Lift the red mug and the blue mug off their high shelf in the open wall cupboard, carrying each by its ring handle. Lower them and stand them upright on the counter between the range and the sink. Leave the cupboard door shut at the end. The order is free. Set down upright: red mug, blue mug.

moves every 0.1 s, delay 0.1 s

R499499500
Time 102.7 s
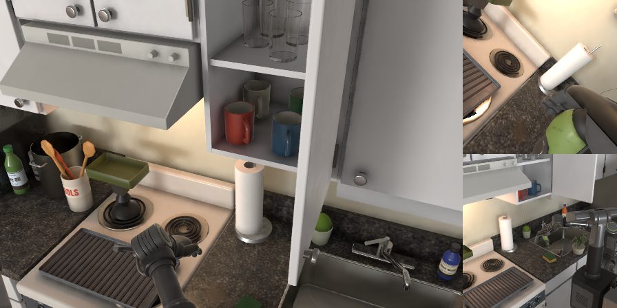C533 R464712439500600500537500593083t516498613i525600610m507602614r489602610l471598591e483680342

R499497500
R499490500e500491500
R498481500e500482500
R498473500e500475500
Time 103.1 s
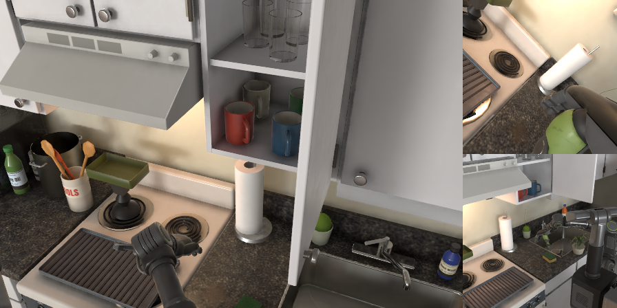C533 R464709439500600500537500593083t516498613i525600610m507602614r489602610l471598591e483677342

R498473500e500475500
R499476500e500476500
R499484500e501481499
hold
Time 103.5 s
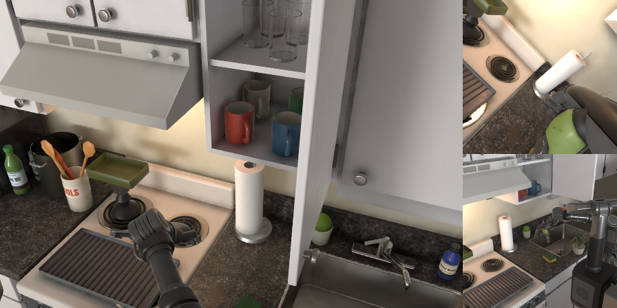C533 R464700439500600500537500593083t516498613i525600610m507602614r489602610l471598591e483668342

hold
hold
hold
hold
R500496500504503502500t500502500i500498501m500498500r500498501l500499501
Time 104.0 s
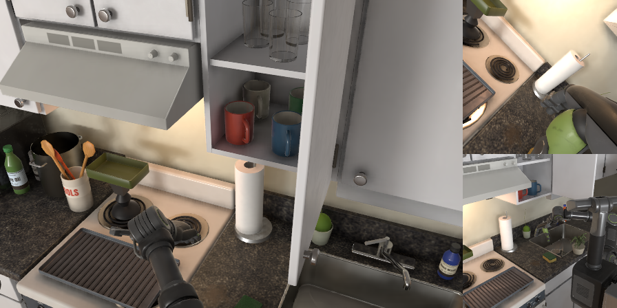C533 R464700439500600500537500593083t516498613i525600610m507602614r489602610l471598591e483667342

R502494500508507505500t500508500i500493502m500492500r500493501l501495503e506511492
R504492500512511508500t500512500i500490503m500488500r500489501l501492504e509518489
R506491500513512509500t500511500i500491502m500488500r500488500l501492504e509519488
R507490501514513509500t500511500i500491502m500488500r500489500l501491503e508517488
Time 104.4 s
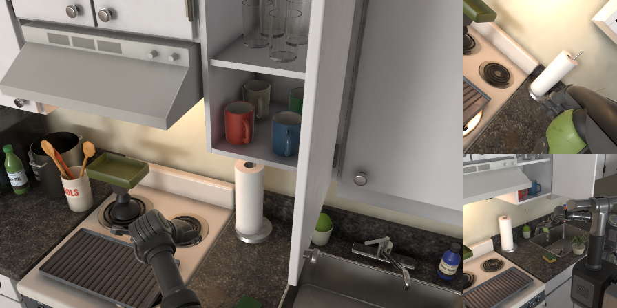C533 R465698439494599511546493589070t516507614i525593612m506593614r489592611l471592594e485672339

R507489502514513509500t500510500i500490502m500488500r500488500l500491503e507517489
R507489502514513509500t500510500i500492501m500488500r500487500l500492503e507518490
R508488502514513510500t500509500i500490501m500488500r500489500
R509486503514512510500t500509500i500490501m500495500r500495500l500492502
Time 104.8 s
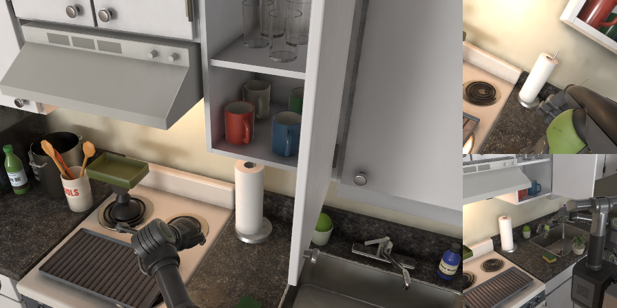C533 R468694440485594531561484578046t516518614i525582614m506579614r489578611l472582597e488678335

R510484504514512509500t500503500i500497500m500499500l500495501
R512481505515513509500t501511497i499497500m500496499r500498500l500495501
R513480506514513509500t500501500i500501500m500497500
R515477508514513509500t500503500i500498500m500498500
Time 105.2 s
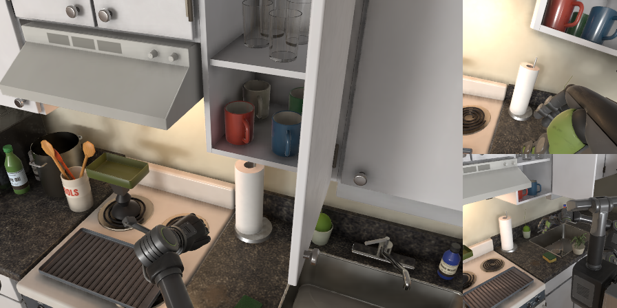C533 R473687442481584551575480563031t517527613i525576614m506573614r489574611l472574599e488681333

R517474510514513509500i500497500
R519471511514513509500i500498500
R520468513515513510500i500499500
R522465514515513510500t501516495i500494499m500496499
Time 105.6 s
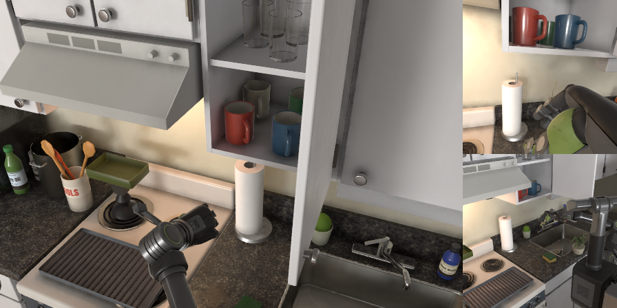C533 R480677446481571568587480545029t517528613i525574614m506572614r489572611l472574599e488679334

R524463516515513509500t499500500i500499500m500499500
R526462517514513509500t500497501m500501500
R527460519514512509500
R528458520514512509500
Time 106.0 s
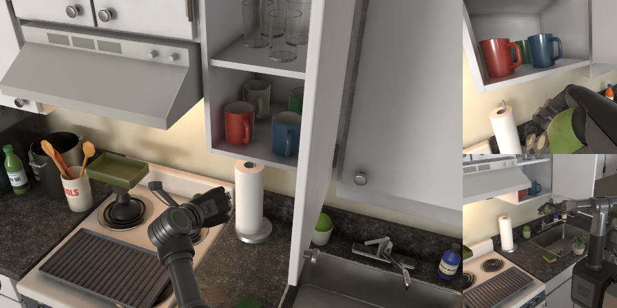C533 R489663453486555582595484527025t516530613i525571614m506572614r489572611l472574599e486674338

R530456521515513509500t500499500
R530456521515513509500
R529457521515512509500
R525462519513511508500
